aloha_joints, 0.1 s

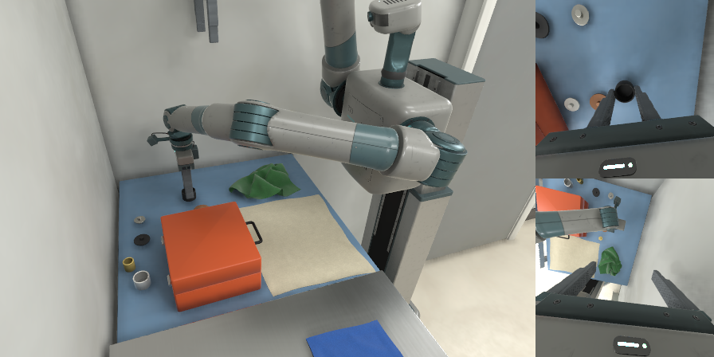R joints 166 -17 146 82 22 95 146, 504 -280 513, 0 0 -100, 9 -100 0, 128. L joints 103 -15 -117 61 -63 71 -111, 620 -189 43, 0 0 -100, 1 -100 0, 45. Torso joints 656. Base. Camera 673 789 749, -26 -78 -57, -95 31 2
[1.801, -0.257, -2.036, 1.070, -1.104, 1.240, -1.941, 0.35, 2.891, -0.303, 2.556, 1.428, 0.391, 1.651, 2.553, 1.00, 0.656, 0.000, 0.000, 0.000]

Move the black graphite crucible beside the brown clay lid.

[1.787, -0.258, -2.043, 1.069, -1.113, 1.229, -1.940, 0.32, 2.891, -0.302, 2.556, 1.428, 0.391, 1.651, 2.552, 1.00, 0.656, 0.000, 0.000, 0.000]
